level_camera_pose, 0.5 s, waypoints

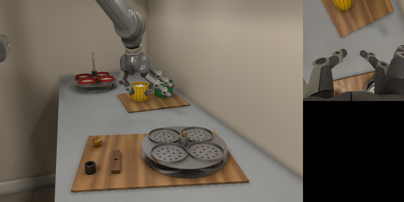R -51 305 997, 7 92 37, 98 0 -20, 39, tips 0 -32 176, 30 123 158, 0 30 179, -30 124 157. Base. Camera 434, 0 33 94, 100 1 0
R487576499507592537598500480039t500500500i500500500m500500500r500500500 B500500500

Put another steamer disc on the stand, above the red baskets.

R512576457515595529589500455038i500503498
